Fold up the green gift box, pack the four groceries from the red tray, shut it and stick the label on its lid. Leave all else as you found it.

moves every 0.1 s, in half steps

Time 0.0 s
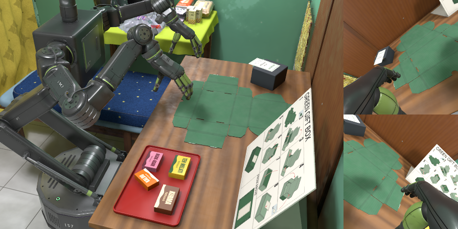C535 R505667521501600501597500477096t515488623i521606624m504606625r487607622l472604602e437658477 L518672607500600501402500522096t515512623i521394624m504394625r487393622l472396602e494645686

R499498502 L499498502
R499494502 L499494502
R499484502e500488500 L499486502e500488500
R497472500e498474499 L497472500e500474500
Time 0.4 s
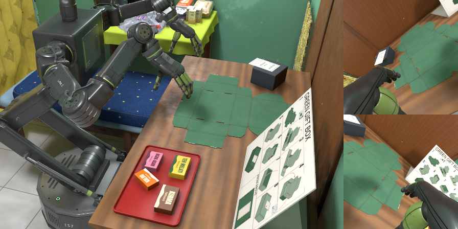C535 R505665521500600501597500477096t515488623i521606624m504606625r487607622l472604602e438657477 L519670607500600501402500522096t515512623i521394624m504394625r487393622l472396602e494644686

R497462500e500464500 L497460500e501464498
R497452500e502458501 L497452500e501458498
R499446502e503452503 L499446502e501452498
R499448502e502452501 L499448502e500452500
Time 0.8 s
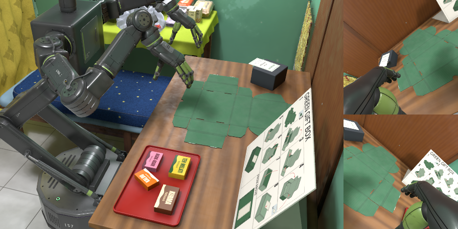C535 R505656521500600501597500477096t515488623i521606624m504606625r487607622l472604602e438648477 L518661606500600501402500522096t515512623i521394624m504394625r487393622l472396602e494635686

R499452502e502454501 L499452502e500454500
R499456502e500456500 L499456502e500458500
R499456502e500458500 L499456502e500460500
R497460500e500462500 L497460500e500462500
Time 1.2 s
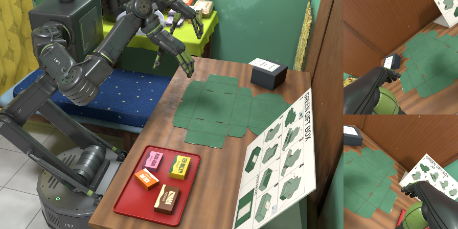C535 R505645521500600501597500477096t515488623i521606624m504606625r487607622l472604602e438638478 L519650607500600501402500522096t515512623i521394624m504394625r487393622l472396602e494625686

R497462500e500466500 L497464500e500464500
R499462502e500466500 L499464502e500466500
R499464502e502466501 L499464502e500466500
R497464503e500466500 L497464503e500466500
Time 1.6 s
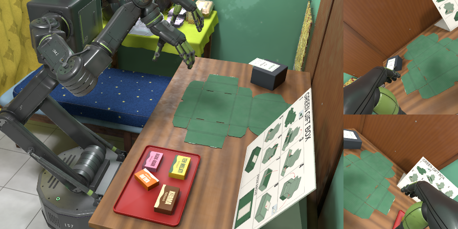C535 R505637521500600501597500477096t515488623i521606624m504606625r487607622l472604602e438630478 L518642606500600501402500522096t515512623i521394624m504394625r487393622l472396602e494617686

R497462503e500464500 L497462503e500464500
R497460500e500462500 L499462502e500464500
R497464500e500466500 L497464500e501466498
R497468500e498468499 L497468500e502468501
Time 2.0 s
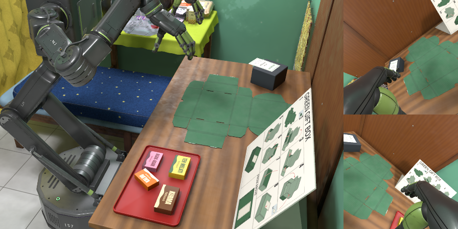C535 R505630521500600501597500477096t515488623i521606624m504606625r487607622l472604602e438622477 L518634607500600501402500522096t515512623i521394624m504394625r487393622l472396602e494610686

R499476502e498472499 L499476502e500472503
R499488502 L499488502
hold
hold
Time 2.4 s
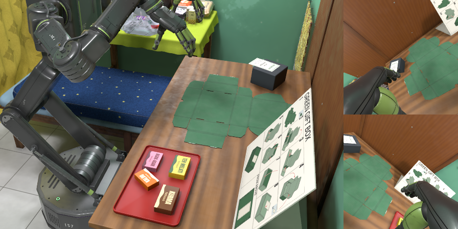C535 R505628521500600501597500477096t515488623i521606624m504606625r487607622l472604602e437619477 L519633607500600501402500522096t515512623i521394624m504394625r487393622l472396602e494606686

hold
hold
hold
R499498504
R499500510506500500500
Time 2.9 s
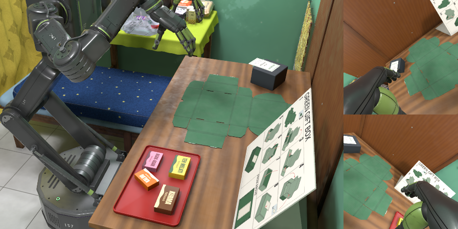C535 R505628521500600501597500477096t515488623i521606624m504606625r487607622l472604602e437619477 L519633606500600501402500522096t515512623i521394624m504394625r487393622l472396602e494606686

R498504517514502499500
R499508526521504500500e494504498
R500510537528504501500e494504498
R499510547537504500500e494512498
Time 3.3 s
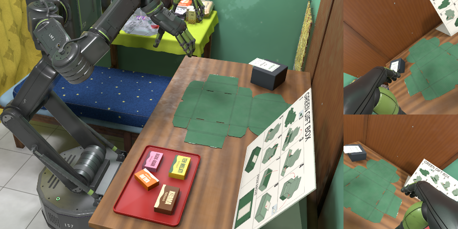C535 R505630528500598519597505475096t515488623i521606624m504606625r487607622l472604602e436620477 L519632606500600501402500522096t515512623i521394624m504394625r487393622l472396602e494605686

R497512555543506503500e494518498
R494506564551510505500e494520498
R492500570560512510500e491520498
R488496572566514515500e489524498
